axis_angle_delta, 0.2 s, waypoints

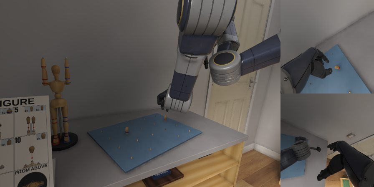R 507 -65 369, 0 0 -100, 100 0 0, 96, tips 15 -12 123, 21 106 124, 4 106 125, -13 107 122, -28 104 102. L 618 72 93, 0 0 -100, -88 -48 0, 11, tips 15 -29 125, 15 -65 126, 7 -44 74, -10 -40 66, -22 -39 59. Base. Camera -250 414 394, 95 -20 -22, -19 -98 4

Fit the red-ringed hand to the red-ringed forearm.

right position: 0.0 0.1 0.0
left position: 0.2 -0.9 -1.4; rotation: -0.69 -0.59 -0.42 0.3; gripper: 1.1; thumb: 0.0 0.0 0.0; index: 0.0 0.0 0.0; middle: 0.0 0.0 0.0; ring: 0.0 0.0 0.0; little: 0.0 0.0 -0.1
base: 0.1 0.0 0.0
